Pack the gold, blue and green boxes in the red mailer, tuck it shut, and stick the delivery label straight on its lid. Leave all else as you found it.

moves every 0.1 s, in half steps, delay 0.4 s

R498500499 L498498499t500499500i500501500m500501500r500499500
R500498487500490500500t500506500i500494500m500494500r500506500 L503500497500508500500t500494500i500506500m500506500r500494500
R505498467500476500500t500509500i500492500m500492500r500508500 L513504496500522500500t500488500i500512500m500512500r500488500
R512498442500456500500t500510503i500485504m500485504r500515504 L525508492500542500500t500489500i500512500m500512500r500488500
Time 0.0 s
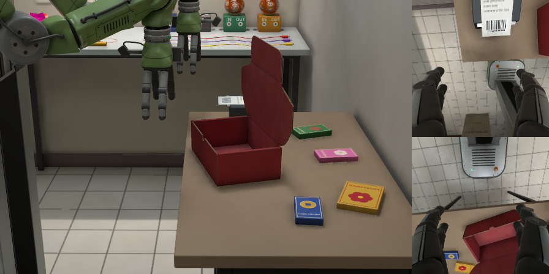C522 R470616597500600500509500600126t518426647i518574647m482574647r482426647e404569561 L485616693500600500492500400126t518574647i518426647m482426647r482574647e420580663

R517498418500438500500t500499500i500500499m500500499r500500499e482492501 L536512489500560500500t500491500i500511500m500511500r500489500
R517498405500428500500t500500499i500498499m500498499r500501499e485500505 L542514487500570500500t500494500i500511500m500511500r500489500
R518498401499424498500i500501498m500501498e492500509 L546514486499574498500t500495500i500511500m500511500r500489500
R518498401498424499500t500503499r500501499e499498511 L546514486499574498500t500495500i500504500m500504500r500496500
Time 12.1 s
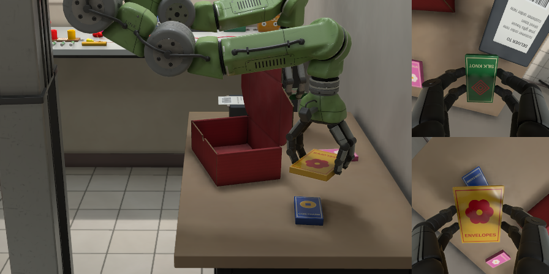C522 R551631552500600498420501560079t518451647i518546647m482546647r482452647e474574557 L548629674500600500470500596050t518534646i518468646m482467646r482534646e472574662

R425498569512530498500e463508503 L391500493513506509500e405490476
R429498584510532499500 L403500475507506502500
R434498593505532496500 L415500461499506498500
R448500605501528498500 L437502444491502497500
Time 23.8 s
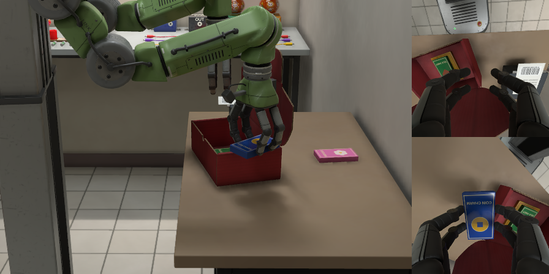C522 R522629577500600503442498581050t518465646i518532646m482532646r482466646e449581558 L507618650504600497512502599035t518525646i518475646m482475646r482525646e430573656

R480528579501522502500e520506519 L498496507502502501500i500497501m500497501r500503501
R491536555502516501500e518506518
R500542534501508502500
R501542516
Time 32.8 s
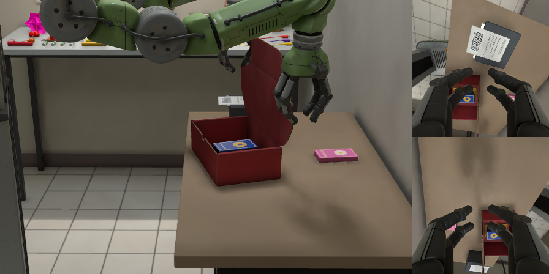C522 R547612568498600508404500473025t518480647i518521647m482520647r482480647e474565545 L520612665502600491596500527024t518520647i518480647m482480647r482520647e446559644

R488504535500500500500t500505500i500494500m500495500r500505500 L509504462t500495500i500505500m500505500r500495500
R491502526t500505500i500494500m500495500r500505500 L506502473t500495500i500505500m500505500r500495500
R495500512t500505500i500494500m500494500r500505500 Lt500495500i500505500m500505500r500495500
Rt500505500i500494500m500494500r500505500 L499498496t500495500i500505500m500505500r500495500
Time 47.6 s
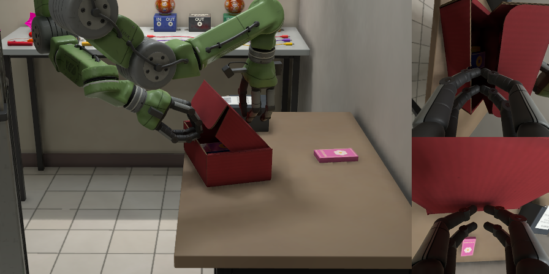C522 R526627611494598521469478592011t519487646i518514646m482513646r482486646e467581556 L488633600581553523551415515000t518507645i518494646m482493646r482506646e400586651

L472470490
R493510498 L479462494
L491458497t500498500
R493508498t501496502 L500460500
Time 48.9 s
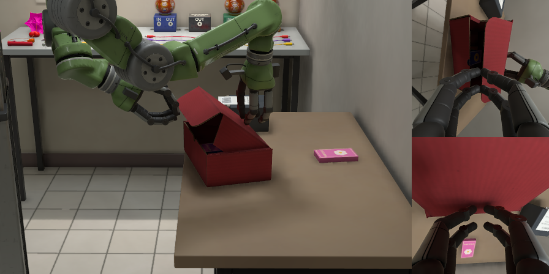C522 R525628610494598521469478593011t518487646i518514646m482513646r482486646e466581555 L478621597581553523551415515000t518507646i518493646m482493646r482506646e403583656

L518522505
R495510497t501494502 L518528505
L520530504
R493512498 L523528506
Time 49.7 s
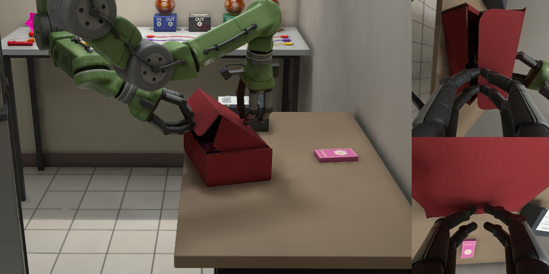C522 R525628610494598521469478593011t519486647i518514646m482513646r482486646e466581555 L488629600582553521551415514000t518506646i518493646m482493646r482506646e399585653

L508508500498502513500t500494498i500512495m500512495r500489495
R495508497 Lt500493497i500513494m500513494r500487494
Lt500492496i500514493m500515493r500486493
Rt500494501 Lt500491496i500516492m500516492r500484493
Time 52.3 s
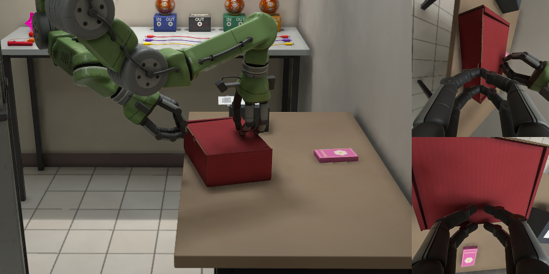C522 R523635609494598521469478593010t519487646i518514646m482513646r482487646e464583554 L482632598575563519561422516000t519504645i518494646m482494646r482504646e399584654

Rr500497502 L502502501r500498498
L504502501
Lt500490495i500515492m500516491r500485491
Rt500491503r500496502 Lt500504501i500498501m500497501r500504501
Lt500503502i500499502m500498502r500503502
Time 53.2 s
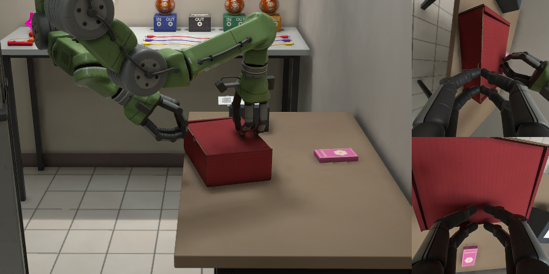C522 R523635610494598521470478593011t519487646i518514646m482513646r482487646e463584554 L482632598575563519561422516000t519508645i518494646m482493646r482507645e399584654

R509456487495494497500t500494501i500502501r500497501 L531482576498504513500t500508500i500490500r500510500
R518456470489484493500t500506499r500502499 L537480589498504513500m500496500r500504500
R534466446480470489500t500509498r500504498 L540480597498506513500
R542478439474466489500t500508498 L542478596496506514500
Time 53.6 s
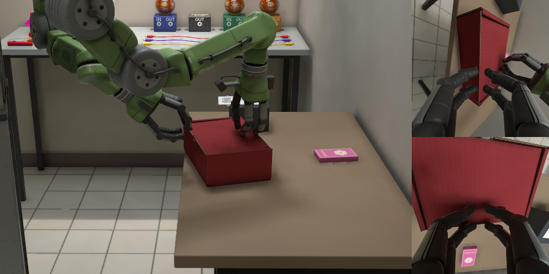C522 R523633609494598521469478593025t518475648i518517646m482517646r482480647e463583554 L484631603574565518563424515022t518520646i518482647m482481647r482519647e393583655

R539486449477472492500 L542478592498504513500t500499500r500499500
R526494467484482494500r500501500 L536484579499504511500m500501500
R511498486 L523490556498504509500i500501500
L512492532
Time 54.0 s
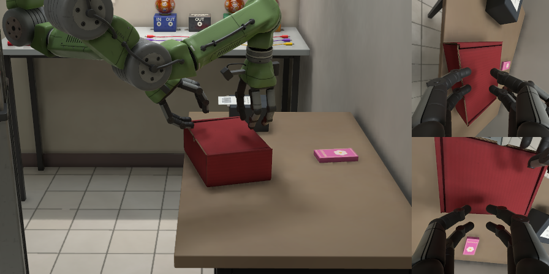C522 R528625601497600509454490588023t518479647i518518647m482518646r482481647e467579555 L493627623566574513572432515034t518525646i518475647m482475647r482525647e380580642

L502498514
hold
hold
R499500498
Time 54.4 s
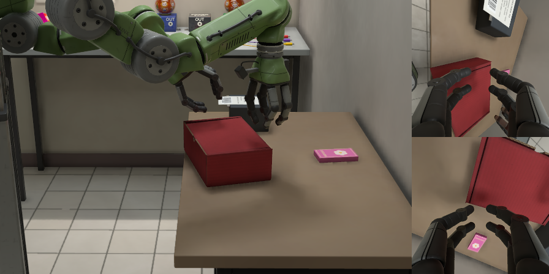C522 R533624595500600500445500583021t518482647i518518647m482518646r482482647e469577556 L500624637561579510578438514033t518524646i518475647m482475647r482524647e385581632

hold
R499500498
R499500498 L497498497
hold
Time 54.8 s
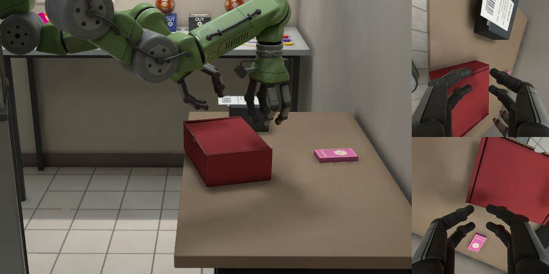C522 R533624595500600500445500583021t518482647i518518647m482518646r482482647e469577556 L500624639561579510578438514032t518524646i518476647m482476647r482524647e385581632

R498500499
L498500499
hold
hold
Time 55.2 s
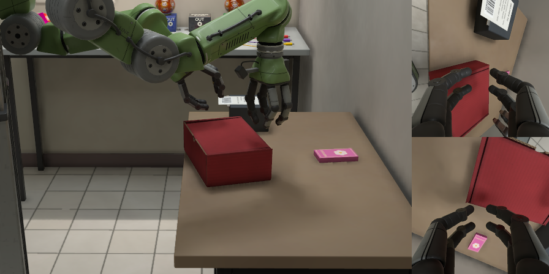C522 R533624595500600500445500583021t518482647i518518647m482518646r482482647e469577556 L500624638561579510578438514032t518524646i518476647m482476647r482524647e385581632

B499506498
B499516493
B499527489
B499537485
B498546482
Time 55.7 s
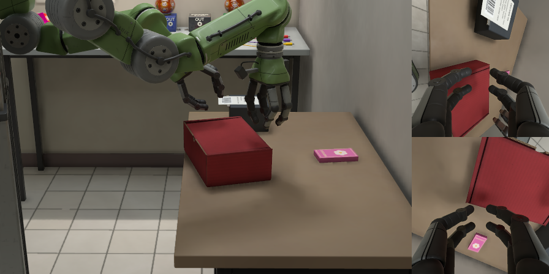C522 R533624595500600500445500583021t518482647i518518647m482518646r482482647e468577556 L500625638561579510578438513032t518524646i518476647m482476647r482524647e385581633

B498552479
B498556478
B498558477
B498557477
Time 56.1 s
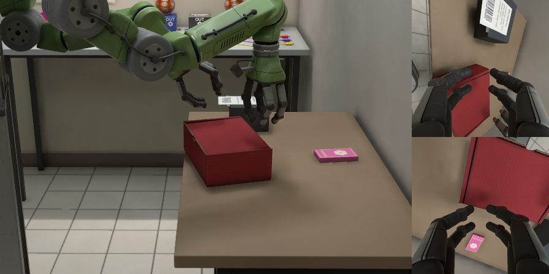C522 R530624602500600500448500585021t518482647i518518647m482518646r482482647e463577568 L498624646561579508578438510032t518524646i518476647m482476647r482524647e382581648

B499553478
B499548480
B498542483
B498533487
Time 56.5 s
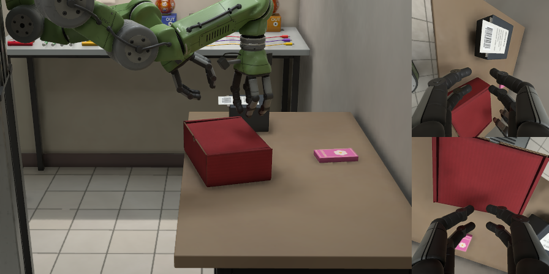C522 R523624618500600500454500589021t518482647i518518647m482518646r482482647e454577588 L495625664562579504578438505032t518524646i518476647m482476647r482524647e380581673

B499522491
B500511495
hold
hold
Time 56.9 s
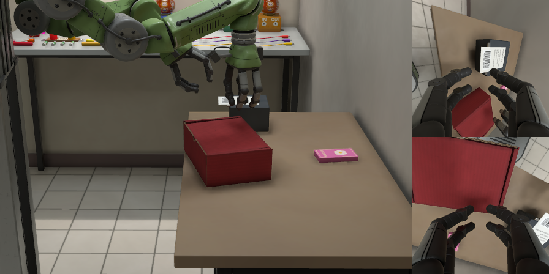C522 R519624631500600499459501591021t518482647i518518647m482518646r482482647e449577603 L494625679562579500579438501032t518524646i518476647m482476647r482524647e379581692

hold
hold
hold
hold
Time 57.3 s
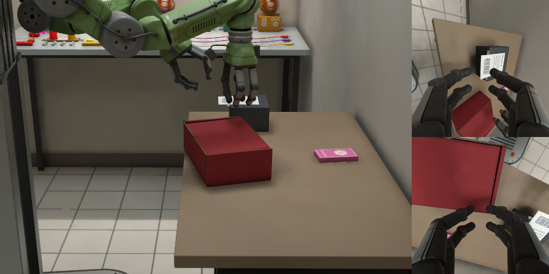C522 R519624633500600500460500592021t518482647i518518647m482518646r482482647e448577605 L494625681562579499579438500032t518524646i518476647m482476647r482524647e379581695

hold
hold
hold
L518508497
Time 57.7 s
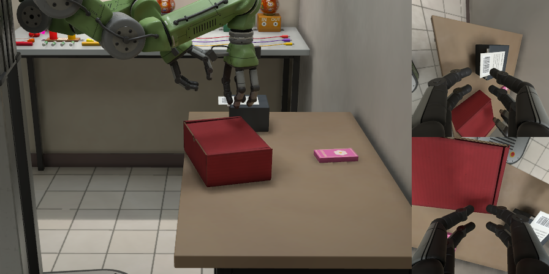C522 R519624632500600500460500592021t518482647i518518647m482518646r482482647e448577605 L494624681562579499579438500032t518524646i518476647m482476647r482524647e379581695

L535520498
L537534499
L529542500
L521540500
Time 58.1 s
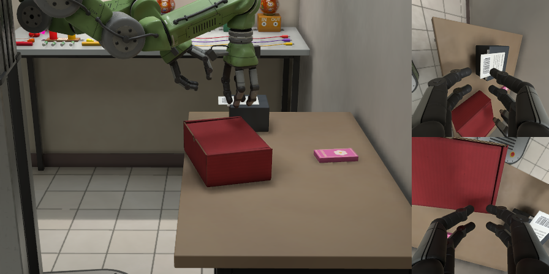C522 R519624633500600500460500592021t518482647i518518647m482518646r482482647e448577605 L494625681562579499579438500032t518524646i518476647m482476647r482524647e381581694

L513530500
L506516498
hold
hold
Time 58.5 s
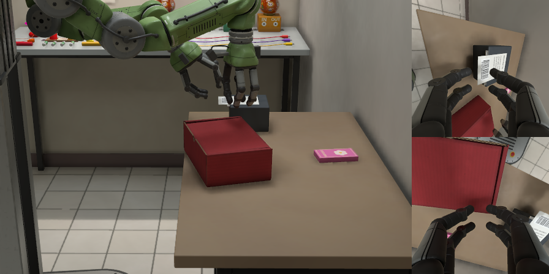C522 R519624633500600500460500592021t518482647i518518647m482518646r482482647e448577605 L502633681562579499579438500032t518524646i518476647m482476647r482524647e387584693

hold
hold
hold
L496498501
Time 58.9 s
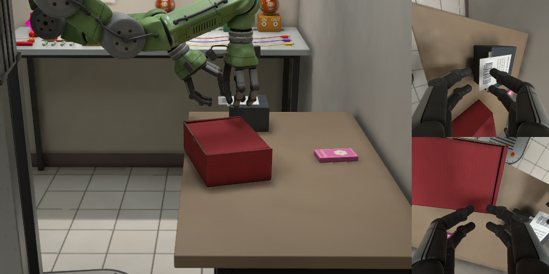C522 R519624633500600500460500592021t518482647i518518647m482518646r482482647e448577605 L503636681562579499579438500032t518524646i518476647m482476647r482524647e388585693

hold
L498498501
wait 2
L504506501t500495500i500506500m500506500r500495500
L510512499
L518508499501500496500t500495500i500506500m500506500r500495500
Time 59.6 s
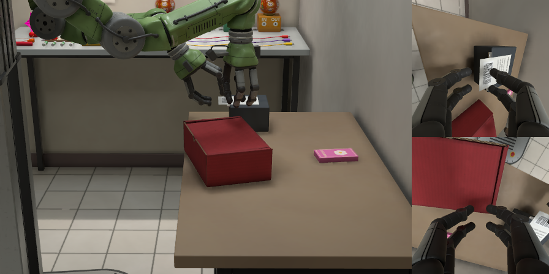C522 R518624633500600500460500592021t518482647i518518647m482518646r482482647e448577605 L503636681562579499579438500032t518524646i518476647m482476647r482524647e388585693

L521504500502500493500t500495500i500506499m500506499r500495500
L516500499t500495500i500506500m500506500r500495500
L508498500499500498500t500495500i500506500m500506500r500495500
L504496499499500496500t500495500i500505500m500505500r500495500
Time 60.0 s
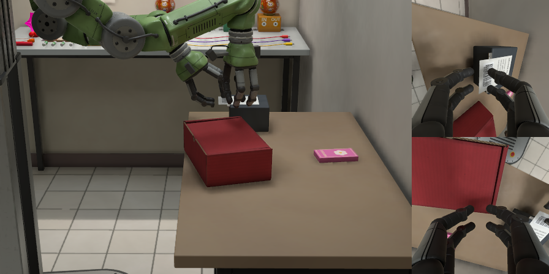C522 R519624633500600500460500592021t518482647i518518647m482518646r482482647e448577605 L506638681563578499578437500022t518519646i518481647m482481647r482520647e390586692

L502498499501500496500t500495500i500506500m500506500r500495500
L502498499501500496500t500495500i500506500m500506500r500495500
L502496499499500496500t500495500i500506500m500506500r500495500
L500496500499500496500t500495500i500505500m500505500r500495500
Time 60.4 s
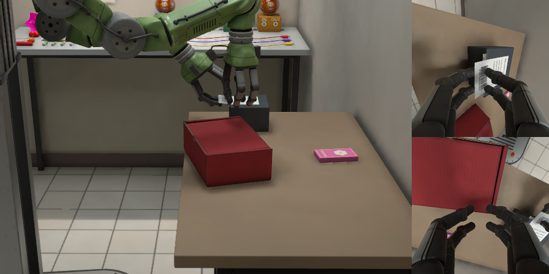C522 R519624633500600500460500592021t518482647i518518647m482518646r482482647e448577605 L509638681565576500576435500009t519513646i518488647m482488647r482514647e392586692

Lt500501500i500501500r500494500
Lt500498499i500505498m500504498r500497499
Lt500494497i500510495m500509495r500493496
L499498498t500490496i500514493m500514493r500488494
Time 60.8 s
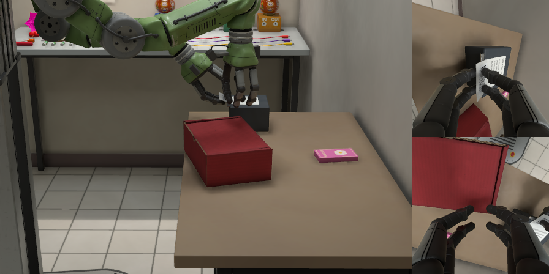C522 R518624633500600500460500592021t518482647i518518647m482518646r482482647e448577605 L509637681567574500574433500000t519508647i518493648m482493647r482509647e391586692

L499496498t500490495r500486493
L499486498500500494500
L502474499500500485500r500487494
L504458499501500481500t500491496
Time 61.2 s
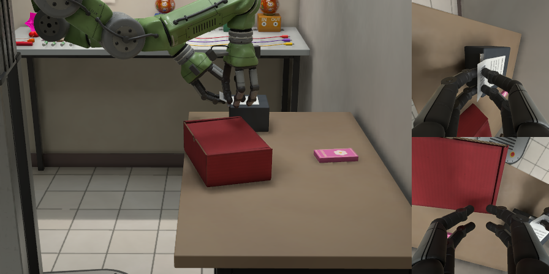C522 R519624633500600500460500592021t518482647i518518647m482518646r482482647e448577605 L509637681567574500574433500000t519508647i518495646m482495646r482508647e391586692

L506448498501500481500
L508440500500500485500
L508436500500500492500
L504438501501500496500
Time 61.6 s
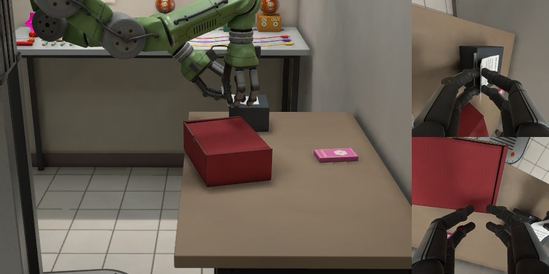C522 R519624633500600500460500592021t518482647i518518647m482518646r482482647e448577605 L511632681573568500568427500000t519507646i518496646m482496646r482508646e388586693

L500444500501500496500
L498454499
L499466498
L499482498
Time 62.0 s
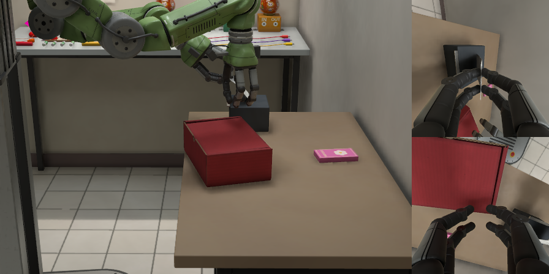C522 R518624633500600500460500592021t518482647i518518647m482518646r482482647e448577605 L512618681578562500562422500000t519507646i518496646m482496646r482508646e387585693

hold
hold
L498500501
hold
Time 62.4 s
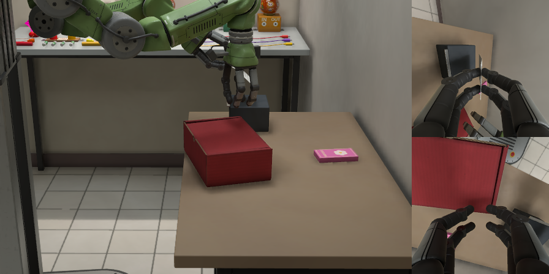C522 R518624633500600500460500592021t518482647i518518647m482518646r482482647e448577605 L512611681579562500562421500000t519507646i518496646m482496646r482508646e388584693

B500493497
B501481491
B502467484
B502456478
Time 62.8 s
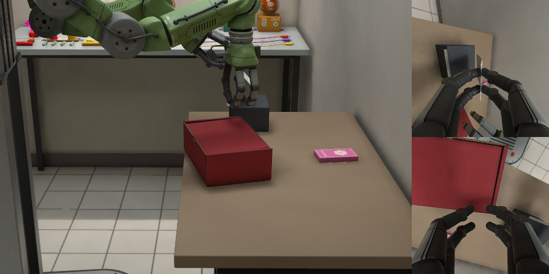C522 R519624633500600500460500592021t518482647i518518647m482518646r482482647e448577605 L512611681579562500562421500000t519507646i518496646m482496646r482508646e388584693

B502448475
B502444473
B502446474
B502451476
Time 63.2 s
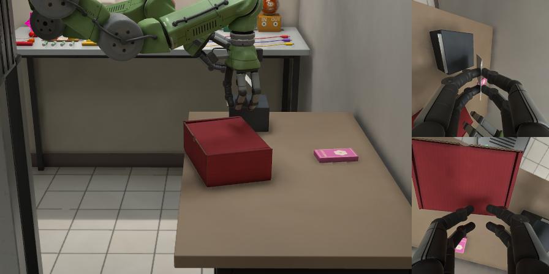C522 R520624615500600499464501593021t518482647i518518647m482518646r482482647e449577590 L516611664579561496561421497000t519507646i518496646m482496646r482508646e392584681

Lt500490496i500510496m500511495 B502459480
B502469484
B501482491
Li500512495r500487493
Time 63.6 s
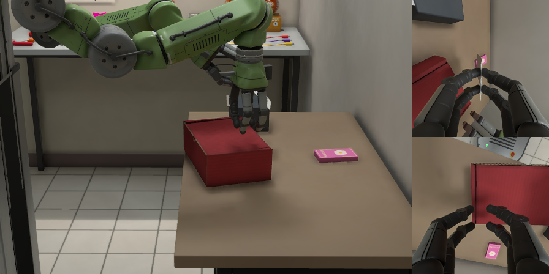C522 R521625580500600500472500596021t518482647i518518647m482518646r482482647e448577562 L521611628578562490561421492000t519507646i518496646m482496646r482508646e398584657

hold
hold
hold
hold
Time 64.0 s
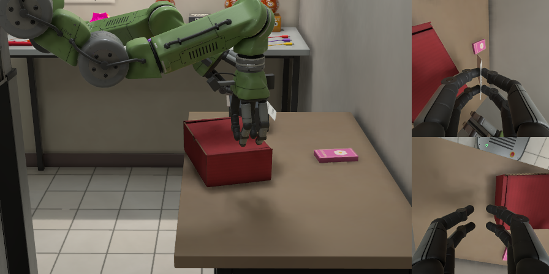C522 R520625567500600500475500597021t518482647i518518647m482518646r482482647e447577551 L522611616578562488561421490000t519507646i518495647m482496646r482508646e400584647

hold
hold
hold
hold
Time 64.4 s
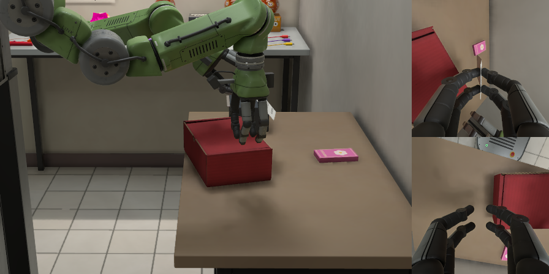C522 R520624569500600499475500597021t518482647i518518647m482518646r482482647e447577552 L522611618578561487561421490000t519507646i518495647m482496646r482507646e400584648

hold
L476500489501484498500
R499500502 L452502473505468494500
R501500523498500507500 L437504463505458488500
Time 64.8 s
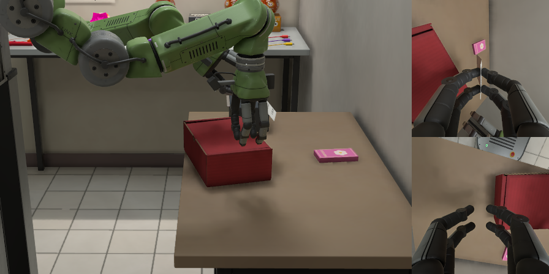C522 R520624568500600500475500597021t518482647i518518647m482518646r482482647e447577552 L522611617578562488561421490000t519507646i518495647m482496646r482507646e400584648

R504500547496500514500 L432506462504452480500
R509500579496498520500 L442514467502456479500
R511504607494498527500 L457526475501468483500
R507506619492498528500 L477542486501480489500
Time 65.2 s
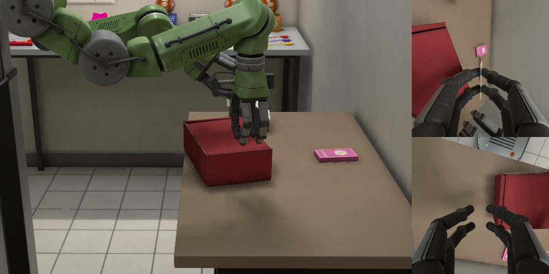C522 R520625570498600499475500597021t518482647i518518647m482518646r482482647e448576553 L513612613581558505558419500000t519507646i518495647m482496646r482507646e400584654

R497508616493500525500 L493556496
R479514598497500518500 L493556498
R463520578498500509500 L484546496
R460526554 L479536494500500500500
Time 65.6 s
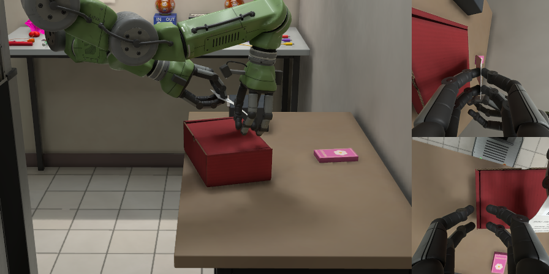C522 R522626591479598493473501596021t518482647i518518647m482518646r482482647e464566565 L504617608584547526545412512000t519507646i518495647m482496646r482507646e408586655

R468526533 L483530493
R482528516 L492520494
R493528504 L499508498
R498520499
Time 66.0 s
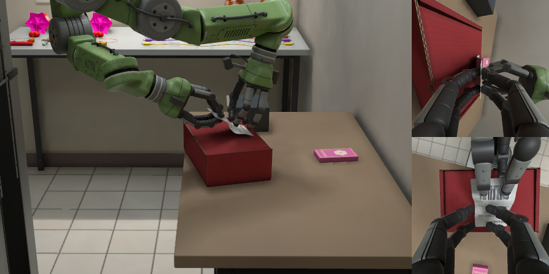C522 R516630609470595490473501596020t518482647i518518647m482518646r482482647e469560576 L502628608584547527545412513000t519507646i518495647m482495646r482507646e409587655

R497514497i500501500m500500501
Lt500490495i500512494m500511495r500488495
hold
Ri500502500 Lt500491495i500511495m500510495r500489495
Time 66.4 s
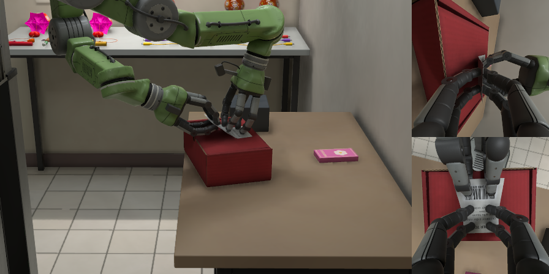C522 R515634611471595491473501596019t518482646i518517646m482518646r482482646e468561578 L501630607584547527545412513000t519507646i518495647m482495646r482507646e409588655

Lt500496498i500505498m500505498r500495498
Rt500501500i500501500 Lt500501500i500500501m500500501r500501500
Rm500501502 Lt500501500i500499500m500499500
Ri500499500m500502502r500501501 L502500501t500501500i500498500m500498500r500502500
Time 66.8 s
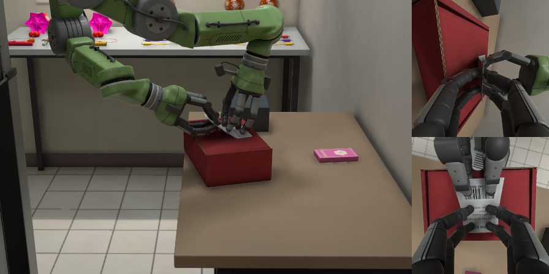C522 R515634612471595492473501596020t518482647i518518646m482517646r482482646e468561578 L501630607584547527545412513000t518507646i518495647m482495646r482507646e409588655

Lt500502499i500497499m500498499r500502499
L502500499t500504500i500495500m500496500r500504499
Rm500503502r500501501 Lt500509500i500486500m500489500r500509500
Lt500510500i500483500m500488500r500510501
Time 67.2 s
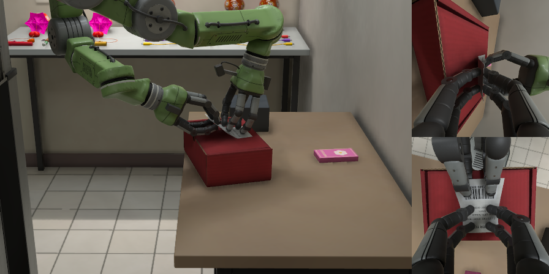C522 R515634612472596492473500596020t518482646i518519646m482517646r482481646e468561578 L501630607584547527545412513000t519509647i518494647m482494647r482509646e409588655

Lt500507500i500484500r500507501
Li500489499
Rm500504502 Li500494500
Rr500501501
